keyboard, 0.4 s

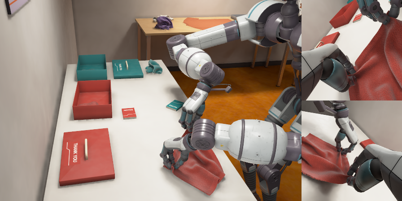R 194 682 1042, -3 100 -2, -78 -4 -62, 0, tips 23 50 152, 30 71 154, 6 68 153. L 112 763 882, -3 100 2, 76 3 -65, 2, tips 23 -50 151, 30 -73 154, 6 -72 153. Base. Camera 789, 1 47 88, 100 -2 0

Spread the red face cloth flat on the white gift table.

R> a1 r6 w2 q1 L> d3 r19 w2 q1 x2 index 1 1 0
